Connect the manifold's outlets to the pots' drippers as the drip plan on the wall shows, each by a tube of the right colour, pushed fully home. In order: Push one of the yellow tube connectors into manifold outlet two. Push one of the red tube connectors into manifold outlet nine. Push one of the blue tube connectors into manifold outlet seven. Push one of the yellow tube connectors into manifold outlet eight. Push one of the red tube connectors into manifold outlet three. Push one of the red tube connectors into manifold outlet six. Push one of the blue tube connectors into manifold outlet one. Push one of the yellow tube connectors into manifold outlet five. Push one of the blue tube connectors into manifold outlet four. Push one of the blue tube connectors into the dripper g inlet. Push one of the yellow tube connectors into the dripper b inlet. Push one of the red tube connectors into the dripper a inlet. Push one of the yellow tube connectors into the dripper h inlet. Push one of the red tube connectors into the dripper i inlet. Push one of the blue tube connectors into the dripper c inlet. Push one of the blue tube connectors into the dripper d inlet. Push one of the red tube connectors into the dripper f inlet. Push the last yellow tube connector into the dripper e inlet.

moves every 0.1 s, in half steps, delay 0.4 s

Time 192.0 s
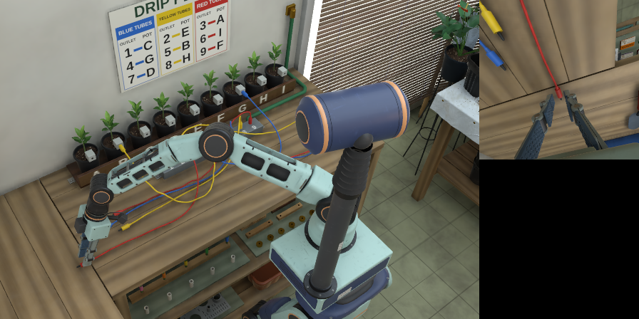C548 R392865472472594482554500416026e490763497

hold
R500508498500500498490
R500508498500500498490
R502508498502500500490
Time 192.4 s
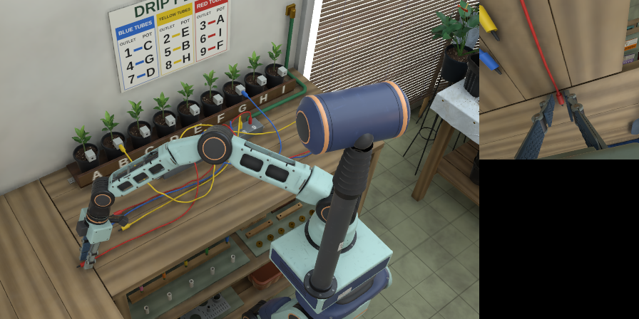C548 R392868472471594481554500416025e490764497

R502506498500500500480
hold
hold
hold
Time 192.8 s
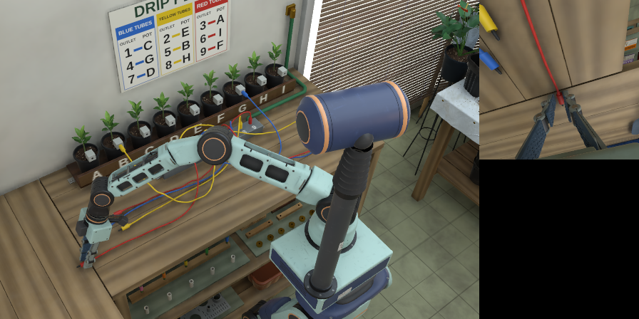C548 R391868472472594482554500416015e490765497

hold
hold
hold
R502498500
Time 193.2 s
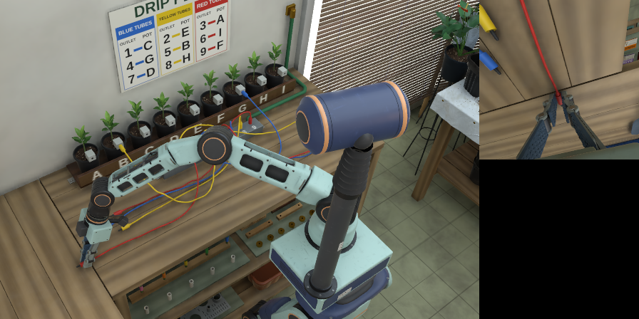C548 R392869472472594481554499416013e490765497

R502486500500502500500
R500458500498508500500
R500432500494516501500
R500414502492524501500
R498408504490532501500
R498412518488534501500
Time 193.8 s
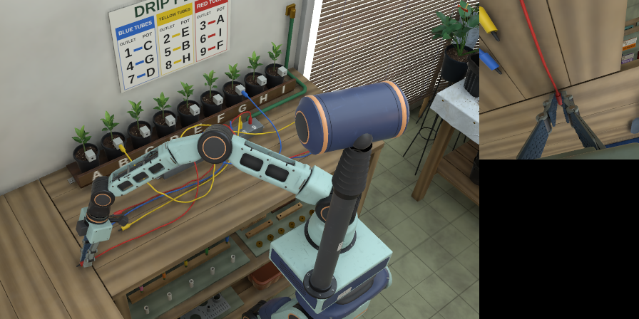C548 R392866472471594481553499415013e490763497

R500420536488536501500
R500432560488536501500
R499442574486536501500
R498452585486536503500
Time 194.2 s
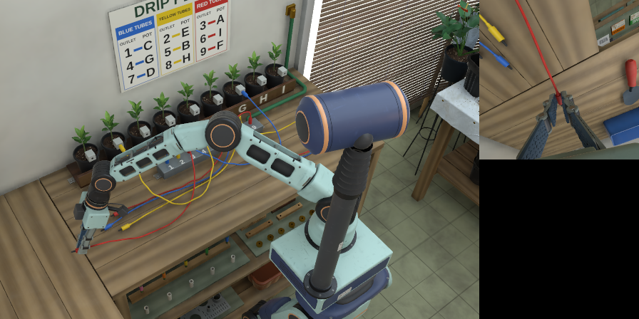C548 R391848472466592482535494406013e495751497

R499456589488536503500
R503462592490536501500
R509474594490536501500
R514486597488536503500
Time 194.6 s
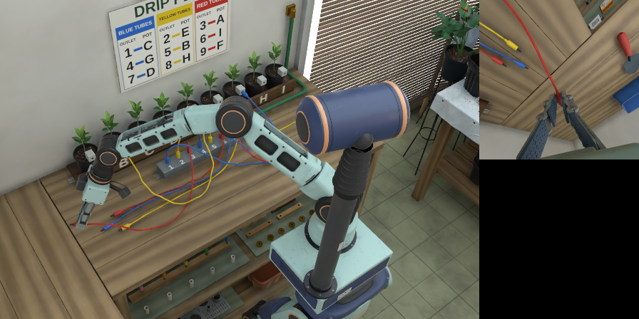C548 R391833488459590483505484401013e503741502

R516492599488536503500
R518496603488536503500
R518498597490536503500
R515502591490536503500
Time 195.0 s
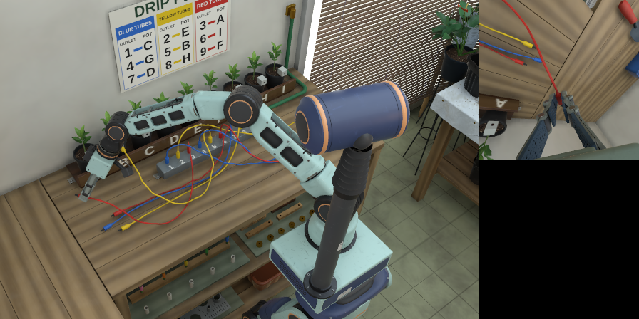C548 R393827508454588488479476405013e508737508

R510510577488536501500
R502526558488536501500
R494540539490536503500
R488548523490536503500
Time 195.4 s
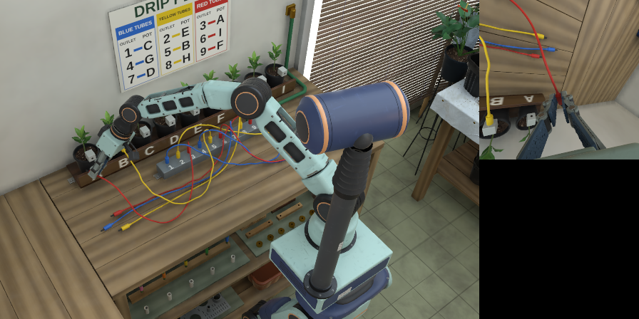C548 R397826530449586493455467417013e513737514

R488550519490534503500
R486538519492526503500
R486528517494520501500
R488514517498510500500
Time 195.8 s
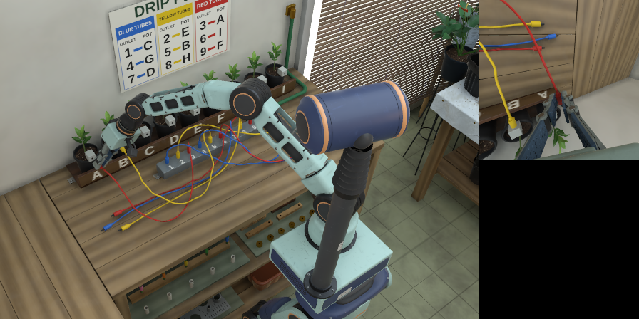C548 R396834539447585500435460435013e510740515

R491506513
R493500511
R497500506
hold
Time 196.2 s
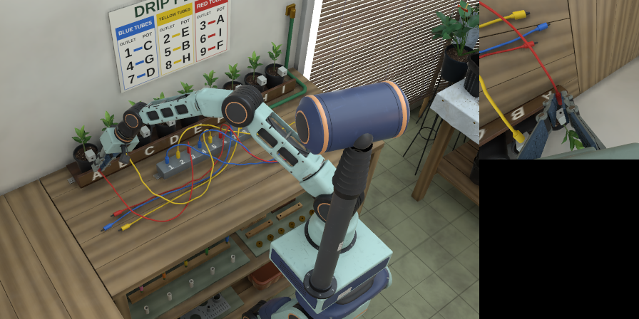C548 R393840543447585504427457447013e506745514

hold
hold
R500500502498500500500
R501502506
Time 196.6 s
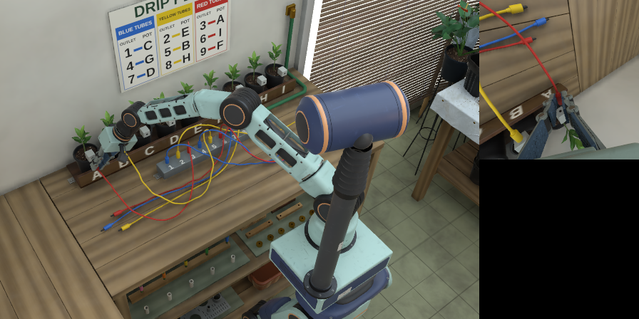C548 R392840545447585504427457447013e505747515

R499502512498500498500
R497502514496500496500
R496502517
R492502519
R488500519
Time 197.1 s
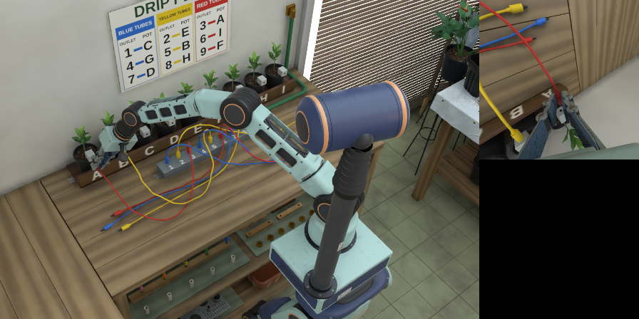C548 R392841546447585503427456448013e505748516

R486500517
R484500520
R484500520
R486500517
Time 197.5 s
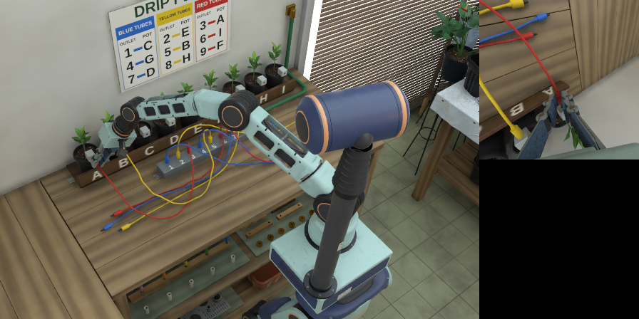C548 R391841549449586501426456448013e504753517

hold
hold
R495498507
R498500502
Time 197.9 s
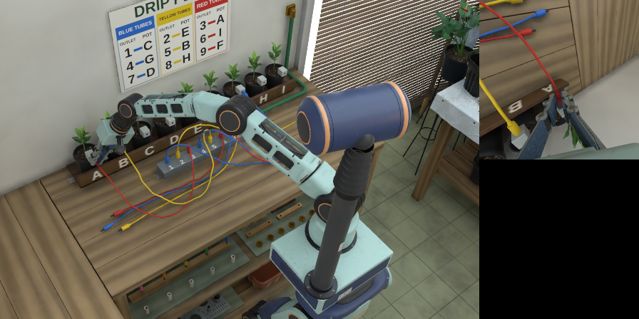C548 R389841551449586500426457449013e502757518

R502500498
R502500496
hold
hold
